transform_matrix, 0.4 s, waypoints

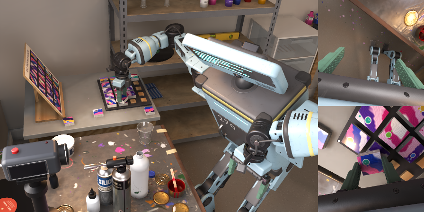R 273 -604 64, 0 -1 -100, -87 -50 0, 45. L 325 218 212, 0 -2 -100, 0 -100 2, 110. Base. Camera 1027 601 1026, -52 -63 -58, -79 61 5
right matrix: 0.497 -0.868 0.004 0.273 -0.868 -0.497 -0.010 -0.604 0.011 0.001 -1.000 0.064; gripper: 0.045
left matrix: 1.000 0.001 -0.002 0.325 0.001 -1.000 -0.017 0.218 -0.002 0.017 -1.000 0.212; gripper: 0.110
base: 0.000 0.000 0.000

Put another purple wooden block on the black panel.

right matrix: 0.884 -0.468 0.001 0.178 -0.468 -0.884 -0.012 -0.581 0.007 0.010 -1.000 0.060; gripper: 0.033
left matrix: 1.000 0.000 -0.001 0.324 0.000 -1.000 -0.016 0.218 -0.001 0.016 -1.000 0.212
